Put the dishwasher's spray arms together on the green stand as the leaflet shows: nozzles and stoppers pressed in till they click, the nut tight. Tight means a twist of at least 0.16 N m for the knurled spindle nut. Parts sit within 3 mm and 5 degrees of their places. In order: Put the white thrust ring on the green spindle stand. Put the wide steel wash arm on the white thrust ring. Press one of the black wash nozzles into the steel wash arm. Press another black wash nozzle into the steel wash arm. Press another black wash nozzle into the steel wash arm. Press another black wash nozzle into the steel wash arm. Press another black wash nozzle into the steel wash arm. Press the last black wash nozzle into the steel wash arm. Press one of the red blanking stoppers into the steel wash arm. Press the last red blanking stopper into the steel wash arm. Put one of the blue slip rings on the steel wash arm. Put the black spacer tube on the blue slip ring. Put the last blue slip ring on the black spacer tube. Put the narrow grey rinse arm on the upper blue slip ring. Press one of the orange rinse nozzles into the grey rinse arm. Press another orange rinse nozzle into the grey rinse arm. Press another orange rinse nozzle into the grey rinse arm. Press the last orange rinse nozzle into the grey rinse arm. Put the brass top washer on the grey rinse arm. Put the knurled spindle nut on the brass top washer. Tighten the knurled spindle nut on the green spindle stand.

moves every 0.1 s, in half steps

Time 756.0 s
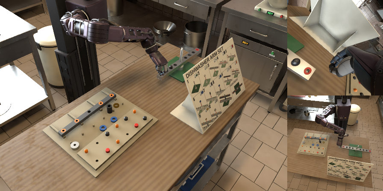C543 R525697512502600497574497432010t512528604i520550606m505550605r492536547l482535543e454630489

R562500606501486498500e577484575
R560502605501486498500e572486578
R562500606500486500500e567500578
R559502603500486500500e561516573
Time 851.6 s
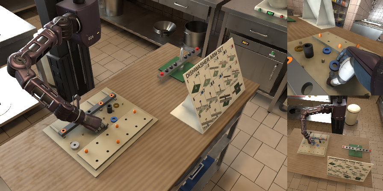C543 R451725446522587545591497459024t514513590i513564591m505536562r492534556l482533550e372657467

Rt500504500i501495500
Rt499503500i500495500
R502500504i500495500
Rt498497500i500495500
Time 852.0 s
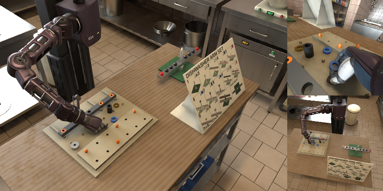C543 R452725446522587545591497459019t515516590i514558592m505536562r492534556l482533550e372657467

Rt499500500i500499499
Rt500504500i501497499m500500498r500500498l500500499
Rt500507499i501496498m500500497l500500498
Ri501495498r500500497
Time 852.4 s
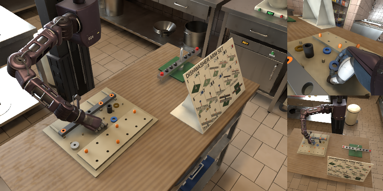C543 R452725447522587545591497459017t515517590i515558591m505536560r492534554l482533549e372657467

Rt500507499i501492498m500500497l500500498
Rr500500498l501500498
Ri501492497m500500497r500500498
Rt499506498r500500498l500500498
hold
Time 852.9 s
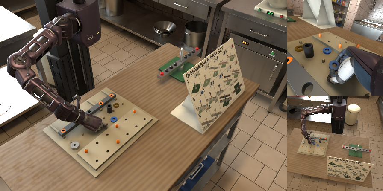C543 R451725446522587545591497459016t515518591i514558592m505537556r492534551l483533546e372657467

Rm500500498r500500498l500500498
hold
Rm500500498r500500498l500501498
hold
R503498502
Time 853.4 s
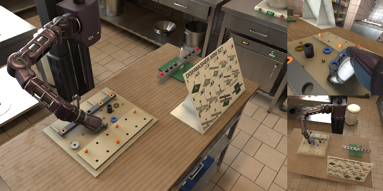C543 R451725447522587545591497459016t515518591i514558592m505537554r492534548l482534543e372657467

R503482502m500501499r499501499l500501500
R505462504
R515444513t500504498i501494498
R531438525t500502499i501496499r500502500
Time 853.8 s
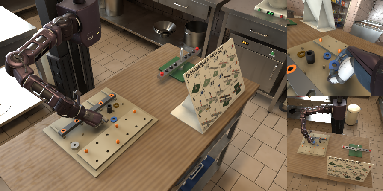C543 R454718448522587545591497459017t515518591i514558592m505537553r491535548l482535543e370656468

R556442543i501495499m500500502r500501501l500500501
R578448556i501494498
R591450565t500503498i501493497m500500501
R594450568501500498500t500504498m500500499r500500499
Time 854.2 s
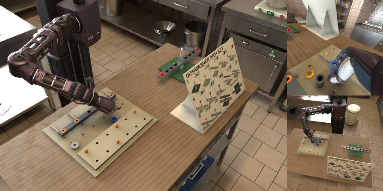C543 R469707458522587545591497460017t515518591i514558592m505537555r491535549l482535544e374655466

R593450569t500505498i501492497r500501499l500500499e560486479
R591452568
R591452565m500500499r500501499
R590452567t499504498i501493498
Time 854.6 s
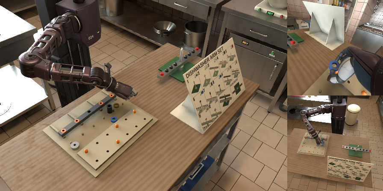C543 R487698471523586545592497460017t515518591i514558592m505537553r491536547l481535543e388652463

R591452568t500503498i501494498e585472492
R591454573t500502499i501495499m500500501r500499501e588466497
R588458573m500500502l501499501e594470503
R584462578r500499502l501499502e592472509
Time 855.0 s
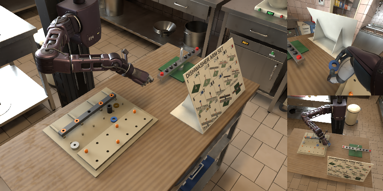C543 R505689485522586545592497460017t515518591i514558592m505537554r492535548l482534544e406646462

R584464582m500500502
R581470586
R579472589
R577476592
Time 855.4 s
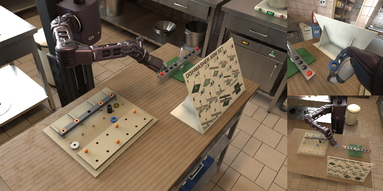C543 R522683502522586545591497460017t515518591i514558592m505537556r492535549l482534545e425642466

R573480597e594482543
R571484600e590480550
R568488604i501494497
R564492606t500503498i501493497m500500499r500500499l500500499
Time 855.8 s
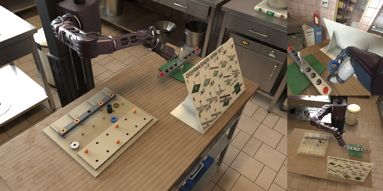C543 R536680522522586545592497460017t515518591i514558592m505537556r492535549l482534545e444638476

R562496606t500504498m500500498r500501498l500501499
R560498605t499505498i501492497e579498575
R559498607t499506498m500500498l500501499e575494584
R558498604r500500499
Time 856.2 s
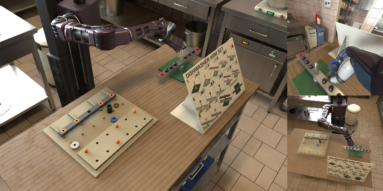C543 R549680542522586545591498460017t514518591i514558592m505537553r492536548l482535543e460638490

R553504595
R541512576t500506497
R523526546
R509532519
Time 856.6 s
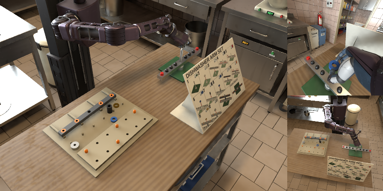C543 R556684555522586545591497460016t514519591i514558592m505537553r492536547l482535543e470641504

R500524503t500504498i501493498
Rt500502498i501495498
Rt500501499m500500501r500500501
Rm500500502l501499501
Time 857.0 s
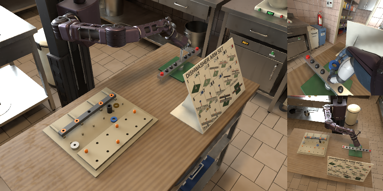C543 R556686555523586545591497460017t515518591i514558592m505537553r492536548l482535543e470643504

Rr500499502l501499502
Rt500502499m500500502
hold
R497500500
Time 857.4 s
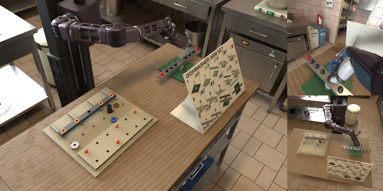C543 R556686555523586545591497460017t515518591i514558592m505537556r492535549l482534545e470643504

hold
hold
hold
R496510502
R494524501
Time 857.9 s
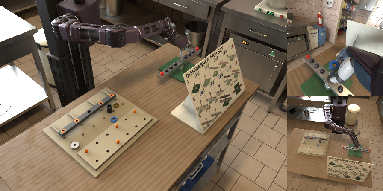C543 R556687555523586545591497459017t515518591i514558592m505537556r492535549l482534545e470643504

R494532501e501512498
R497534500
R499536502
R500540503
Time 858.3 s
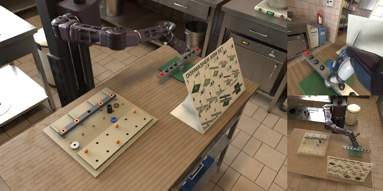C543 R556695555523586545591497460016t515518591i514558592m505537556r492535549l482534545e471647504

R498552503
R498560503
R498564503e504534508
R498558503e503534507
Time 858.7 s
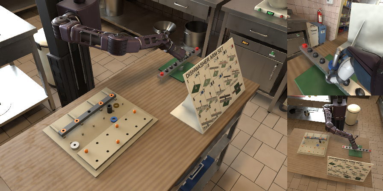C543 R556706555523586545591497460016t515519591i514558592m505537556r492535549l482534545e471654504

R498546503i500496499e503528507
R498532503
R499514502
hold
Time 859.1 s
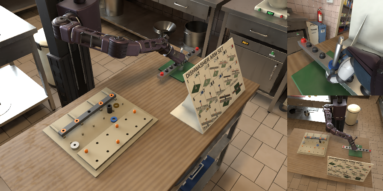C543 R556712555523586545591497460016t515519591i514558592m505537556r492535549l482534545e471658505

Rt500502499i501495499
R500502503
Ri501494498
Rt500503499m500500499r500500499l500500499
Rt500502499i501497499
Rt499500500i500500501m500500501r500500501l500500501
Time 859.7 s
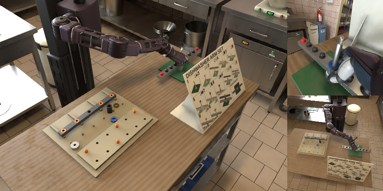C543 R556712555523586545591497460016t515519591i514558592m505537555r492535549l482534544e471658505

Rt500498500i500502500m500500501r500500501l500500501
Rt499495501i499504500
Rt499492500i499509499m500500501r500500501l500500501
Rt498491500i498510499m500499504r500500502l501499502
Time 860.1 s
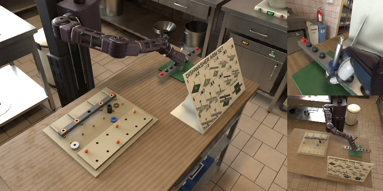C543 R556712555523586545591497460022t515515590i514563592m505537556r492535550l482534545e471658505

Rt497492500i499506500l501499503
Rt499499500i500501500m500500504r500500502l500499503
Rt499502500i500498500m500500503l500499503
Rt500503500r500500502
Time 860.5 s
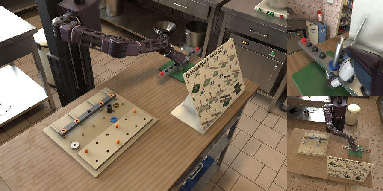C543 R556712555523586545591497460029t513511591i513567591m505536562r492535553l482532549e471658505

R497490498l500500503
R491472489
R487458481r500499501l500500501
R486452478l500500499
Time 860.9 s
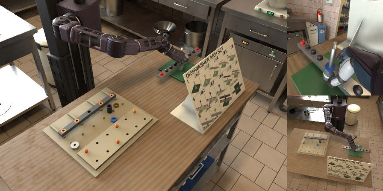C543 R554707552523586545591497460027t513512591i513567591m505536562r492534555l482532551e470655502

R477450474500498500500
R460448459499494502500r500500501
R439452444499492502500e450454429
R423460432500490500500e432460416
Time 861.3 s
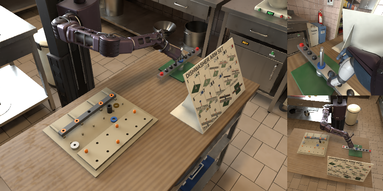C543 R545697543521587545593497463027t513512591i513567591m505536562r492534556l482533550e464648492

R417466428500488500500e422466417
R416470425499488502500e414470421
R416470425499488502500e408468429
R415474426499488502500e405474437
